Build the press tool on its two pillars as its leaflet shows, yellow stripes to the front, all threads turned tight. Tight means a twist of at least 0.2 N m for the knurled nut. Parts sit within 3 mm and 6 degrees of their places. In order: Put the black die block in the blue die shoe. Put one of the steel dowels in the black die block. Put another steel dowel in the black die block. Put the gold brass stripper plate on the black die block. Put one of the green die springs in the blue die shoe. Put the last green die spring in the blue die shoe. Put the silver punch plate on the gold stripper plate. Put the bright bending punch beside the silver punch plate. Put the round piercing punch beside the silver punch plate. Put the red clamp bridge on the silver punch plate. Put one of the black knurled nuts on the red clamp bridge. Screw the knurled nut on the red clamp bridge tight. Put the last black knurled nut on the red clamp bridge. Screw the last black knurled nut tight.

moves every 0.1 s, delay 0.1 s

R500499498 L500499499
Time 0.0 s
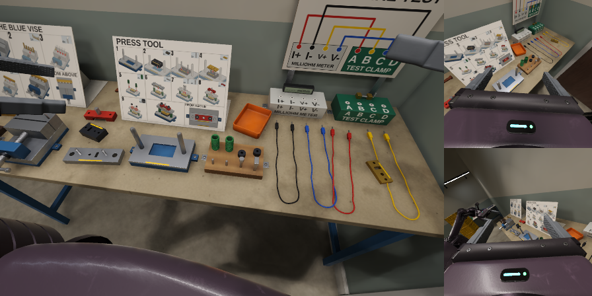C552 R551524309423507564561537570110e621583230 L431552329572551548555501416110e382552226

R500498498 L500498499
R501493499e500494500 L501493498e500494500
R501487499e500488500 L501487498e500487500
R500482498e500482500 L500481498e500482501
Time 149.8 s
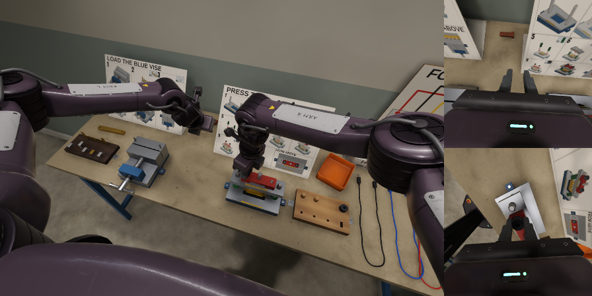C552 R525653342501600499571500571023e568553291 L488641387518584551594500467024e413553319

R501498501501552499500e498507498
R501498500502552499500e497500501
R501498500502552499500e496499502
R501498501501552499500e496500500
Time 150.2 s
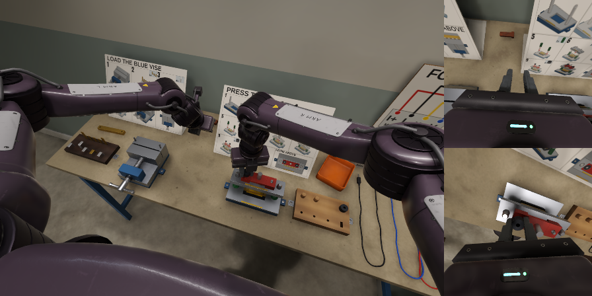C552 R525653342500600499600500499023e569557290 L488641387518584551594500467024e413553319

R501498500501551499500e495500501
R501498500501552499500e496500501
R502497500501552499500e495500502
R502497500501552499500e496500501
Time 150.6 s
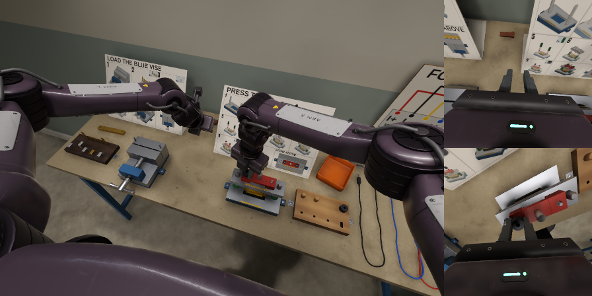C552 R525653342500600499570499428023e570556290 L488641387518584551594500467024e413553319

R502497500501552499500e497501500
R502497500501552499500e496500501
R502497500501552499500e494498502
R502497499501552499500e496500501
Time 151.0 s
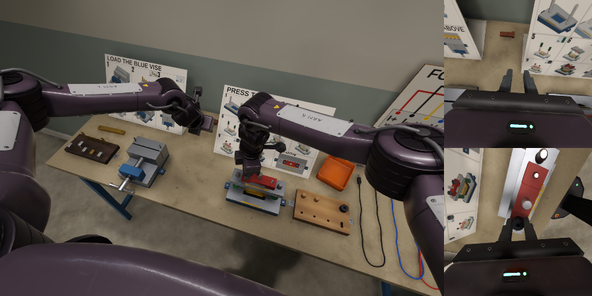C552 R525653342500600499498499400023e570557290 L488641387518584551594500467024e413553318

R502497499501552499500e496500501
R502497499500552499500e494498501
R502496499500551499500e494500501
R502496499501551499500e495500502
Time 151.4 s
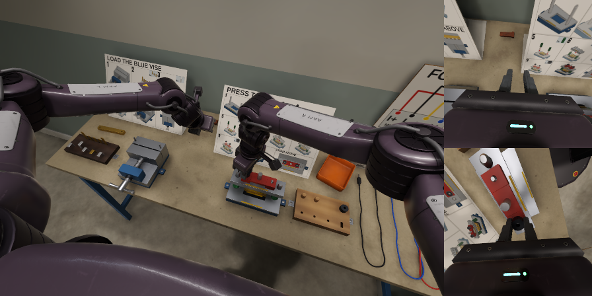C552 R525653342500600499427499431023e570557290 L488641387518584551594500467024e413553318

R502496499501551499500e495498502
R502496499500551499500e494500501
R502496498500551499500e496506500
R502496498501547499500e497509500
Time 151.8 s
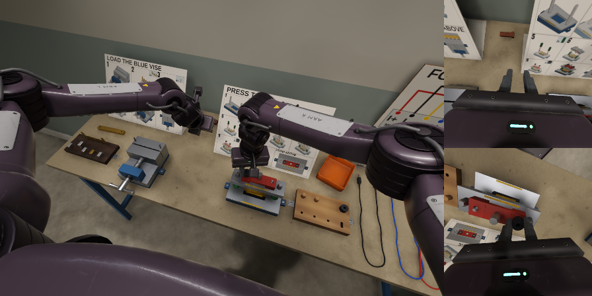C552 R525653342500600499400500503023e570557290 L488641387518584551594500467024e413553318

R501496498500528499500
hold
hold
hold
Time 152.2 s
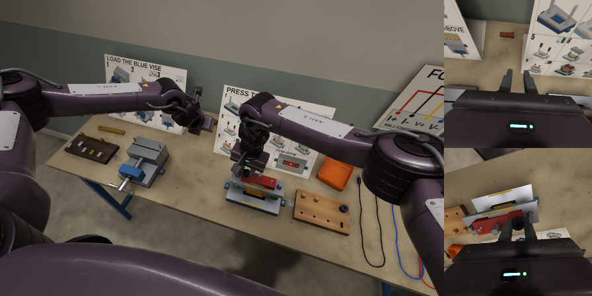C552 R525653342500600500411500546023e570560289 L488641387518584551594500467024e413553318

R501499498500500500500
hold
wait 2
R501499498500500500510
hold
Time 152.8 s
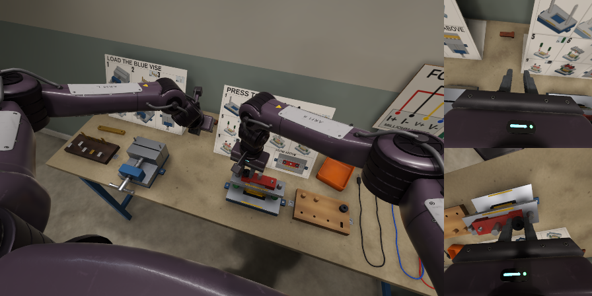C552 R525653342500600500411500546023e570560289 L488641387518584551594500467024e413553319

hold
hold
R500499498500497500500
R500498498500480500500
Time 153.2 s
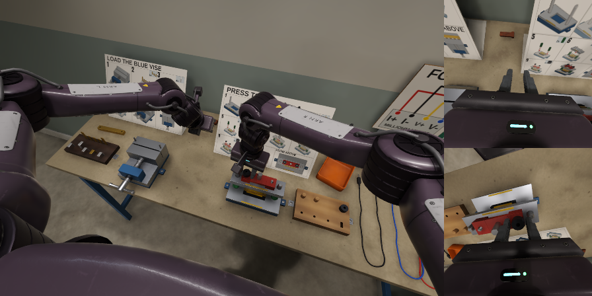C552 R525653342500600500411500545033e570560289 L488641387518584551594500467024e413553318

R501496498500460500500
R501496498500451500500
R501498498500450500500e493486503
R501499498500449500500
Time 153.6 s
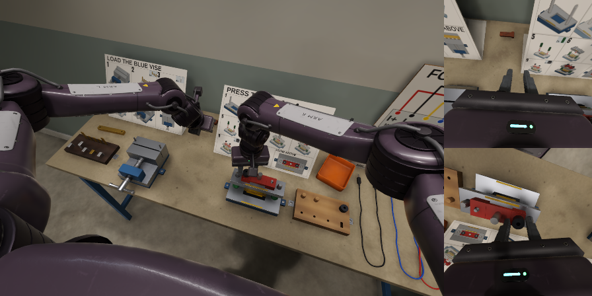C552 R525652342501600500401501487033e570556290 L488641387518584551594500467024e413553318

R501499498500449500500
R501499498500450500500
R500498498500450500500e491486503
R500499498499450500500
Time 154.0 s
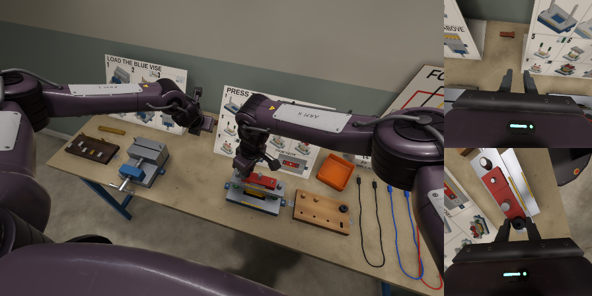C552 R525652342501600500439500421033e568550291 L488641387518584551594500467024e413553318

R501499498499449500500
R501498499500449500500e494496501
R501499498500450500500e497501501
R502499498500450501500e498503500
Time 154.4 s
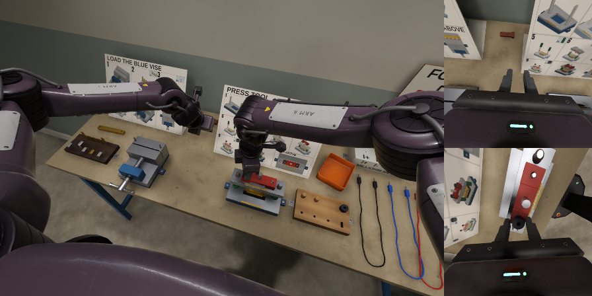C552 R525652342501600500513499401033e566545291 L488641387518584551594500467024e413553318

R501498498500449501500e500503500
R501499498500450500500e497502501
R501501497500450500500e496501501
R500498499500449500500e496500501
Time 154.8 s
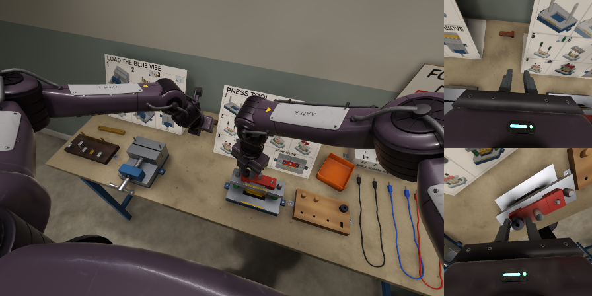C552 R525652342501600500579499439033e566545291 L488641387518584551594500467024e413553319

R500498499500449500500e496502500
R500499498499449500500e496503501
R501498499500450500500e498502500 Le503501501
R501499498500449501500e499502500
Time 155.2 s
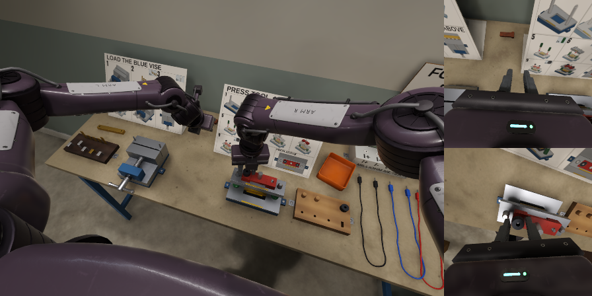C552 R525650342501600500599499513033e566543291 L488640387518584551594500467024e413552318

R501499498500449501500e498501500
R501500497500449500500e497502500
R501499498500450500500e496502499
R500499498499450500500e495503500
